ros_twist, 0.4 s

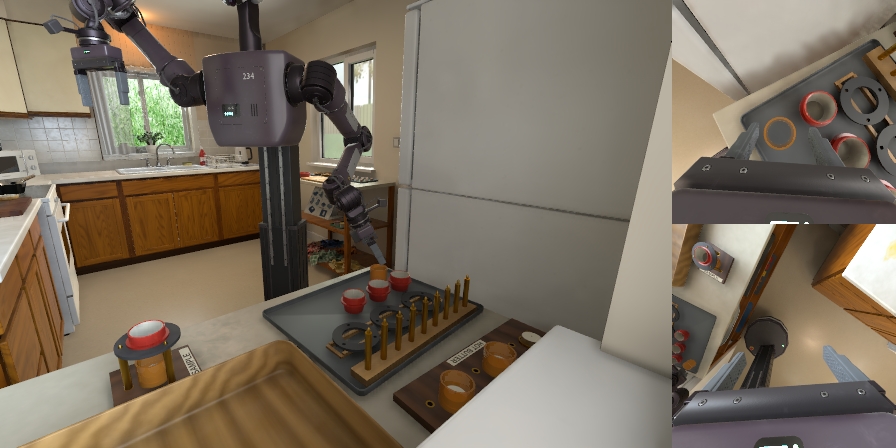R 374 -239 541, 0 0 -100, 0 -100 0, 110. L 94 420 87, -15 45 -88, 94 34 1, 70. Base. Camera 1059 557 452, -93 -27 -26, -27 96 -1

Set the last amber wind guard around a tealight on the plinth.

right_twist: {linear: {x: 0.001, y: -0.001, z: 0.000}, angular: {x: 0.00, y: 0.00, z: 0.00}}
right_gripper: {position: 0.110}
left_twist: {linear: {x: -0.006, y: -0.003, z: -0.027}, angular: {x: 0.00, y: 0.00, z: 0.00}}
left_gripper: {position: 0.070}
cmd_vel: {linear: {x: 0.000, y: 0.000}, angular: {z: 0.000}}
